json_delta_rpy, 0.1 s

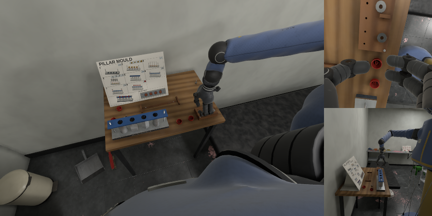R 496 -432 102, 1 1 -100, -100 5 -1, 28, tips 0 -26 159, 15 24 160, -15 24 160. Head -22 53. Camera 123 -37 785, 55 -22 -81, -38 -92 0

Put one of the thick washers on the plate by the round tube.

{"arm": {"position": {"x": -2.1, "y": -10.2, "z": -6.4}, "rotation": {"roll": 0.0, "pitch": 0.1, "yaw": 0.4}}}
